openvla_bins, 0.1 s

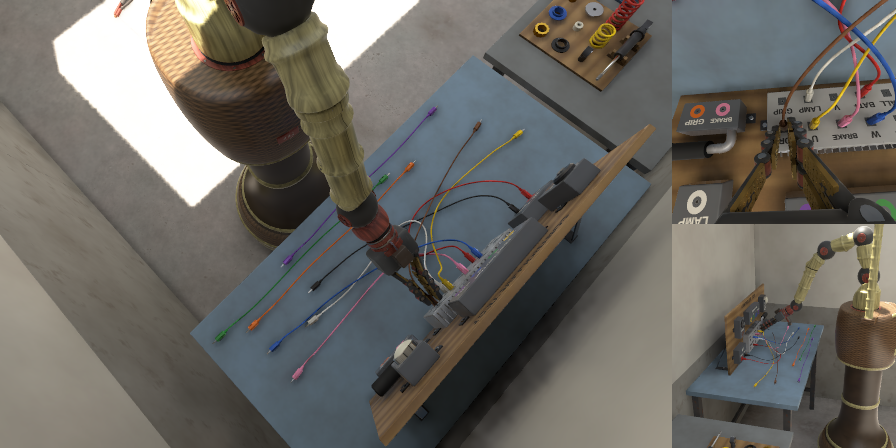R 206 158 889, 60 69 41, 71 -69 14, 11. Base. Camera 1046, -4 -27 -96

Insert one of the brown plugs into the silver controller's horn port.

129 129 127 124 134 127 0 128 128 128
